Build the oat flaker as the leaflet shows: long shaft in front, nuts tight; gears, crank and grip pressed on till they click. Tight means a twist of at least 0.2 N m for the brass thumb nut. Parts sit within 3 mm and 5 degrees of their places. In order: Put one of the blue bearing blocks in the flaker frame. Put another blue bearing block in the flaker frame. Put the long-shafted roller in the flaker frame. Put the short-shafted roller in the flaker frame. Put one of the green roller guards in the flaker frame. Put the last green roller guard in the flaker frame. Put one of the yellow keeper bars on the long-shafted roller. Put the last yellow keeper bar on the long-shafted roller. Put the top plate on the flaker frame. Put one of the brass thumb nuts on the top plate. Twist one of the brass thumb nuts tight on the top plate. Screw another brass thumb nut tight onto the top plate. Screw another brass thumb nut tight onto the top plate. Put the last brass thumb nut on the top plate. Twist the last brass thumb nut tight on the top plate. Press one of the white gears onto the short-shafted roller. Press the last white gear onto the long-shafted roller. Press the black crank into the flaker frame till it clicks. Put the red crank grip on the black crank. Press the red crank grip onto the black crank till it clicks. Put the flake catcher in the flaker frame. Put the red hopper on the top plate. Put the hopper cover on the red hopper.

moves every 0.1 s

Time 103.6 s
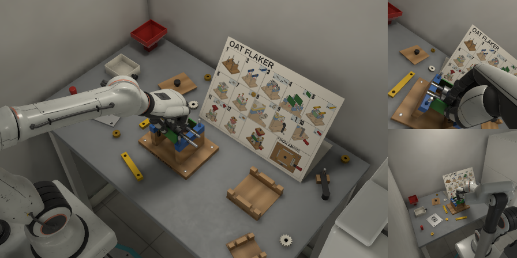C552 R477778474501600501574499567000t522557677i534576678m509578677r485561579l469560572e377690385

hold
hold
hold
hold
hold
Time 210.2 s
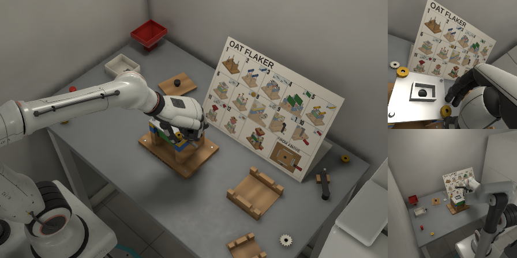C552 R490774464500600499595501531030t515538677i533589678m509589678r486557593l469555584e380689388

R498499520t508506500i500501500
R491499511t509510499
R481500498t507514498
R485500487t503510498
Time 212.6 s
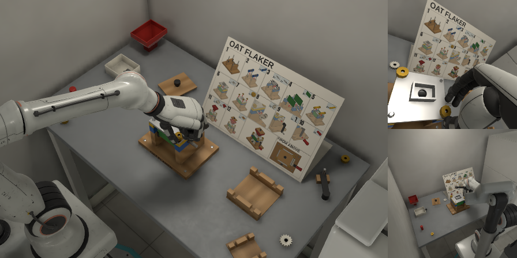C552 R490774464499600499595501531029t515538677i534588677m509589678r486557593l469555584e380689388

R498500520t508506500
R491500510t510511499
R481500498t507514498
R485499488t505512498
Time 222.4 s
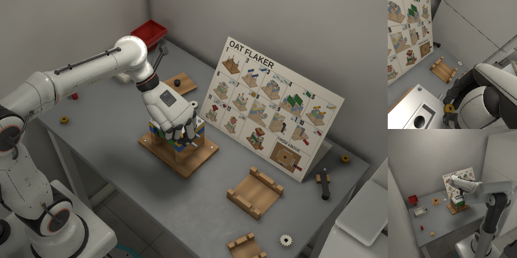C552 R488774464500600500578499437014t518545676i535580678m508581678r486561580l469560572e398685401

R500499499500518501500
R500499498500519501500t512535487
R500499499500518500500
R499499499500515500500t514536487
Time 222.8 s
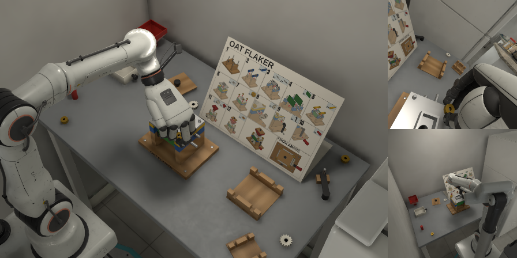C552 R488774464500600500558500419014t517545676i535579678m508582678r486561580l469560572e403686407

R499499499499511501500
R499500498500508501500
R499499498500507500500t516536486m500482491
R499499499500507500500
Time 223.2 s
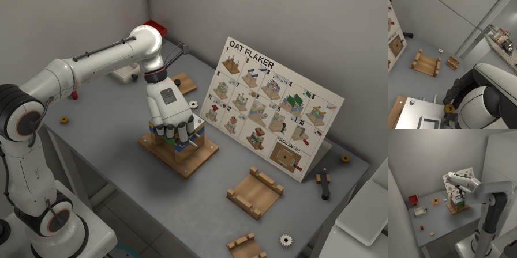C552 R488774464500600500548500412014t517545676i535579678m509582678r486561580l469560572e405686411

R499499499500507501500
R500499499500506501500t518536486i494481492
hold
hold
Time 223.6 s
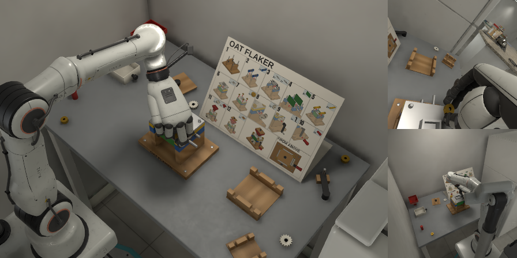C552 R487774464500600499542499409015t517545676i534580678m510582678r486561580l469560572e407686412

Rt515528491i497484494m498486494
Rt505510498i500494498m499495498
Rt499500500i501500500m500501500
Rt499499500i499501500m500502500
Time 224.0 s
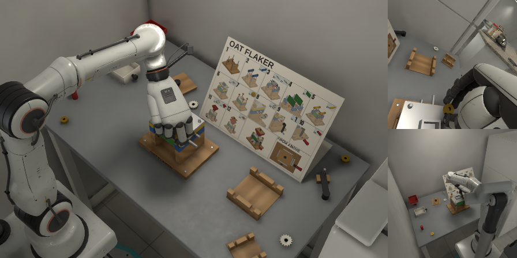C552 R487774464500600499541499409018t516543677i535582679m510583678r486561580l469560572e407686412

R500500500t500499500i499501500m500502500
Rt501498500i499502500m500502500
Rt502495499i500507499m500506499r500499502l500499502
Rt504495500i500510499m499507500r500500505l500500504
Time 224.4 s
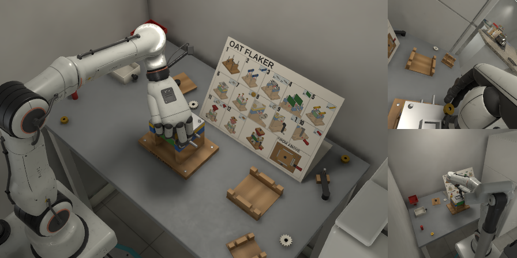C552 R487774464500600499541500409026t517540676i534587678m510588678r486561581l469559573e407686413

Rt504499500i500507499m499505500r500499506l500498505
Rt503503500i500502500m499501500r500499504l501497508
Rr500496506
Rr500498506l501500504
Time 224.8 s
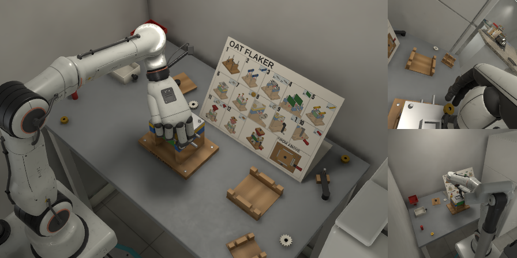C552 R487774464500600499541500409029t520541676i534591678m509591678r486559587l469556581e407686413

Rt501501500r500499506l501500502
Rr500500503l501500502
Rr500500502
Rl500499501
Rr500500501
Rt500501500
R500499498
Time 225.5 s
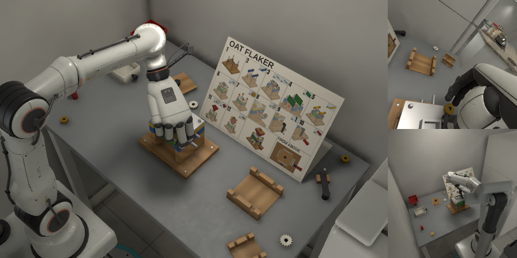C552 R487774464500600499541500409028t521542676i534591678m509591678r486557594l469555584e407686413

Rl501500500
hold
Rt501502500
hold
R500494499t501503500
R499484500
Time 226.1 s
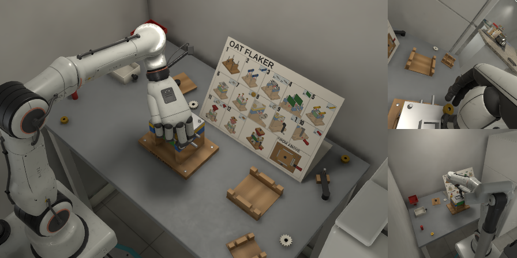C552 R487773464500600499541499409028t522541677i534591678m509591678r486557594l470555584e407686412

R491479503500496500500t500499500i500503500m500503500
R476483509500489500500t500497500
R464489515500485500500t499496500
R459492518500483500500
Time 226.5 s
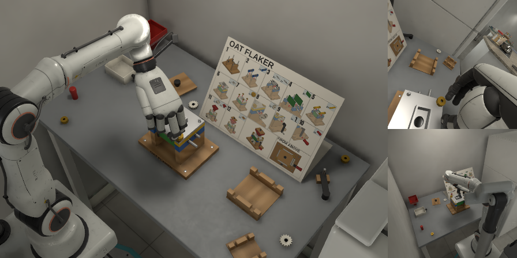C552 R478766468500600499553499415032t522540677i534594678m509594678r486557594l470555584e402685407

R457493519500481500500
R456494519500481500500
R457495519501481501500
R457496519501481502500
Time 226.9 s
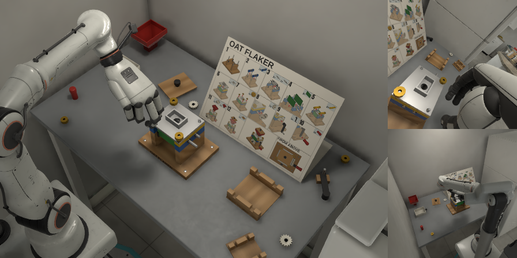C552 R460763476501600499574498433034t521539677i534594678m509594678r486557594l470555584e397685398

R456497519500481501500
R456498519500481501500
R457500519501481502500
R458500519501482502500
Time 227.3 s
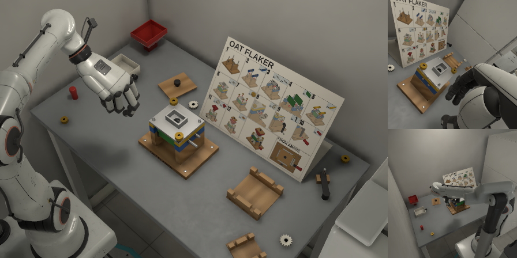C552 R441763484502600499590498457034t521539677i534594678m509594678r486557594l470555584e398686392

R457500519501482502500
R457501519500481502500
R458504518500481501500
R461509518501481501500
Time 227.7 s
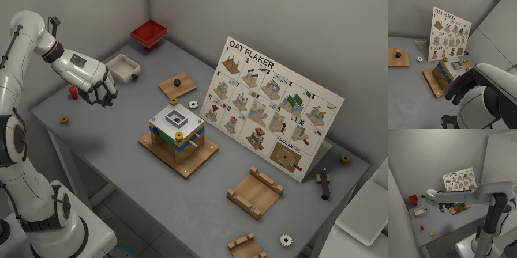C552 R424763491502600498598498480034t521539677i534594678m509594678r486557594l470555584e400686392

R463516517501481502500
R466522515501481502500
R468528514501481502500
R469531514501482502500
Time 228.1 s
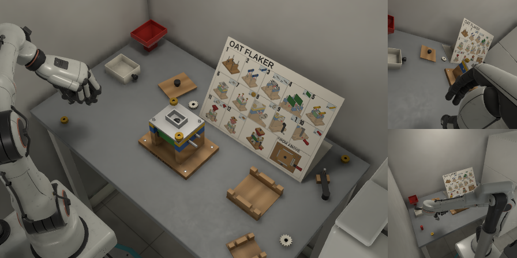C552 R407772499502600499599498512034t521539677i534594678m509594678r486557594l470555584e401686394

R469533514501481502500
R470533514501481501500
R470533514501481501500
R470532514501482501500
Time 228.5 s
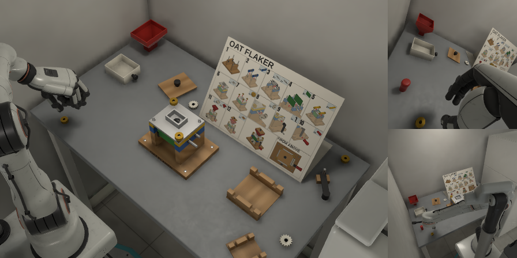C552 R393787505503600499592498539034t521539677i534594678m509594678r486557594l470555584e400685399

R475530511501485502500
R484527507501490502500
R493518503501495501500
R498508501501498501500
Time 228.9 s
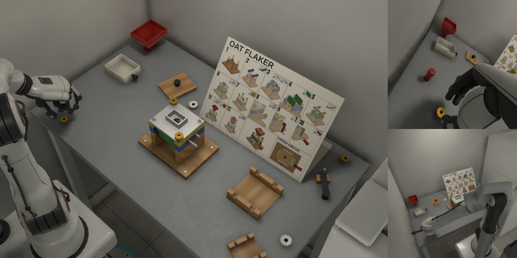C552 R385797508502600499585499553034t521539677i534594678m509594678r486557594l470555584e398685404

hold
hold
hold
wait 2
R501500500
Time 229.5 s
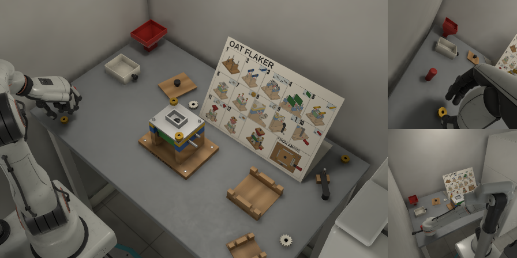C552 R385799509501600500584499554034t521539677i534594678m509594678r486557594l470555584e398685404

hold
hold
R501499500
hold
R501501499
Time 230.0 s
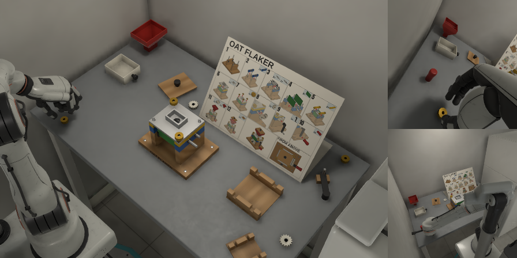C552 R385799509501600500584499554034t521539677i534594678m509594678r486557594l470555584e398685404

R501506498
R501512499
R501515499500500501500
R501515499
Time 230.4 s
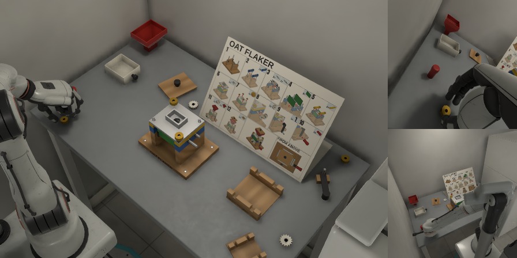C552 R385803509501600500584500554034t521539677i534594678m509594678r486557594l470555584e397685406

R501513499
R500511499
R500506499
hold
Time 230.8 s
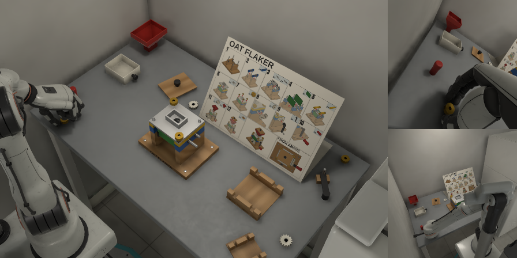C552 R385808509500600500584500554034t521539677i534594678m509594678r486557594l470555584e396686409

hold
Rt500504500i500498500m500498500
Rt500506500i500495500m500495500
Rt500506500
Rt500506500i500495500m500495500
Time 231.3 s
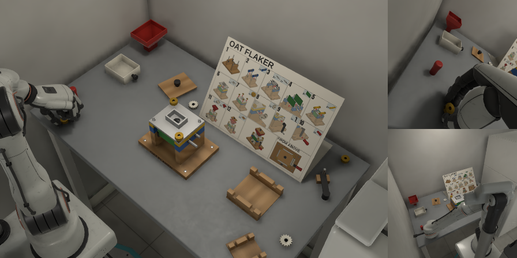C552 R385808509500600500584500554024t521544677i534589678m509589678r486557594l470555584e396686409

Rt500506500i500495500m500495500
Rt500506499i500495500m500495500
Rt500501499i499495500m500499500
Rt501505498i499499499m500499499
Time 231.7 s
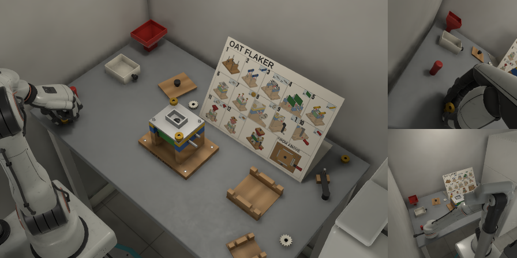C552 R385808509500600500584500554019t521546677i534585679m509586678r486557594l470555584e396686409

Rt501511497i499497498m500496498r500500497l500501497
Rt502516496i499495498m500494498r500500496l501500496
Rt501512497i499495499m500495498r500500496l501501496
Rr500500496l501501496
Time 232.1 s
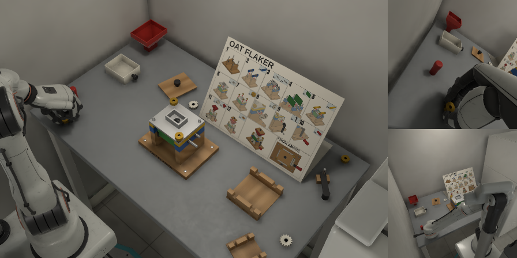C552 R385808509500600500584500554016t521548676i534586678m509586678r486557589l470556580e396686409

Ri499494498r500500496
Rm499494498r500501496l500501497
Rt501511497r500501496l500501497
Rt501512497r499501496l500501497
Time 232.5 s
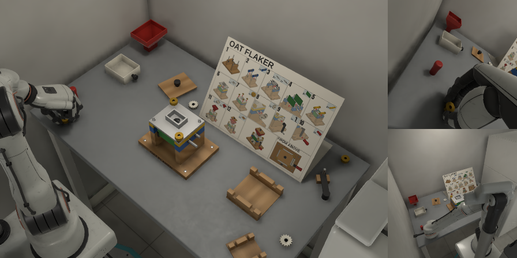C552 R385808509500600500584500554016t521548676i534586678m508586678r486558584l470558576e396686409

Rr499501496l500501497
R501498500i499494498r499501497l500501497
R502489499499499500500t501513496m500494497r500502497
R504478499498499500500i498493498
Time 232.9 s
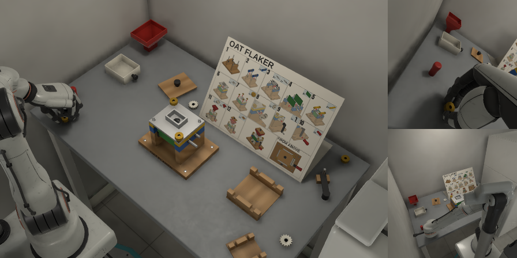C552 R385805509501600499584500555016t521548676i534585678m508585678r486559580l469559573e396686408

R513469498493498502500r500502499
R523466497486497503500t500514496
R528463497483496504500
R529462497483496504500i499492498
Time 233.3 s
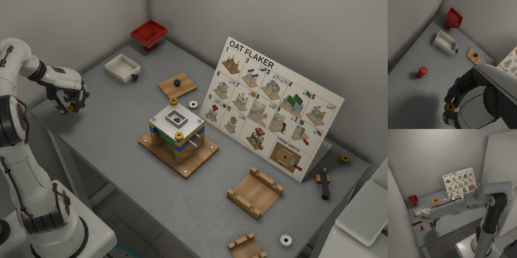C552 R393792507497598482581513557016t521549676i534586678m509586677r486561580l469559573e399685403

R530461496484495505500t501514496m500493497
R532460495484493507500
R533459495486492509500
R533459494487491510500
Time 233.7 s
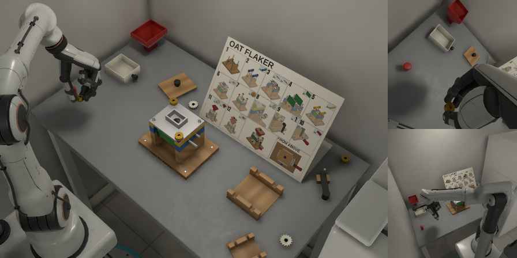C552 R407772504489590457572537559016t521549676i534585678m509586677r486561580l469559573e399685405

R534462493489490511500
R536465493492489512500
R539471491496488512500
R543478489499487511500
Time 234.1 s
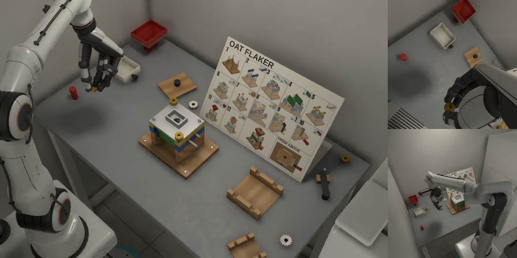C552 R421759501482583447555554564016t521549676i534585678m509586677r486561580l469559573e400686409

R546486488502486510500
R548492487505486510500
R548497486506486510500
R547499486507486509500
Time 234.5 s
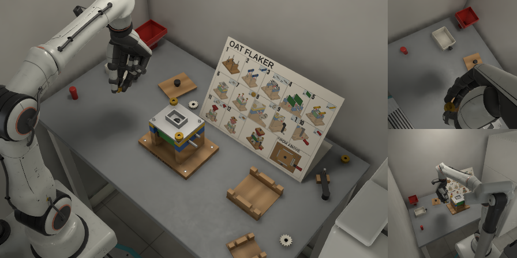C552 R441755496479582447531557576016t521549676i534585678m509586677r486561580l469559573e403686410

R548500486508486508500
R547500486509486507500
R545501487510486505500
R544503486511487503500
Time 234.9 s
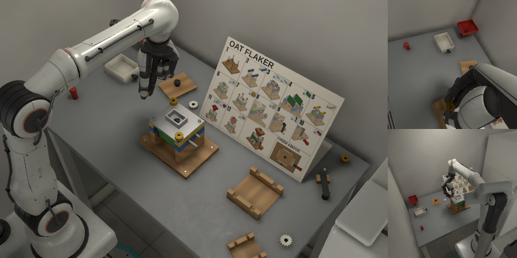C552 R462756492479587454507548588016t521549676i534585678m509586677r486561580l469559573e409687413

R542505486512487501500
R541506486513487499500
R538506487513488497500
R535507487514489496500
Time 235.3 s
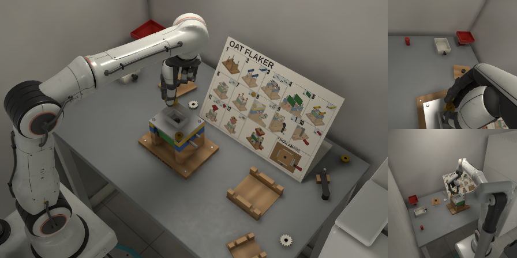C552 R482759487487595471488528595016t521549676i534585678m509586677r486561580l469559573e415687414

R534508487514489495500
R533508487514490495500
R532508487514490495500
R529509488513491495500
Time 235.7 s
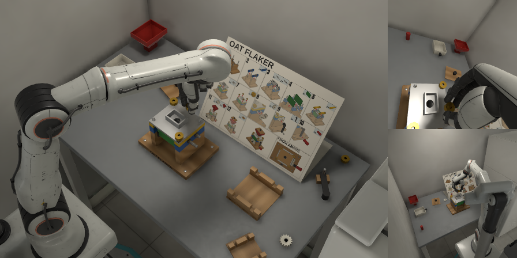C552 R497763483496600491474508596016t521549676i534585678m509586677r486561580l469559573e419688412

R522512491510493496500
R514514494506496497500
R506509497502498499500
hold
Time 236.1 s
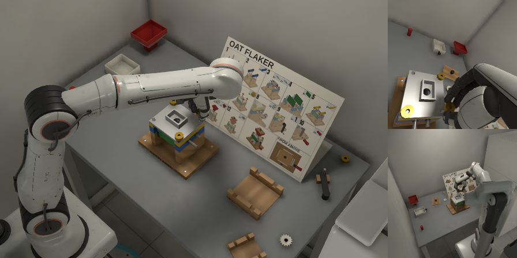C552 R503768481499600499468501595016t521549676i534585678m509586677r486561580l469559573e424689412

R499499499500500499500
hold
hold
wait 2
R498499500
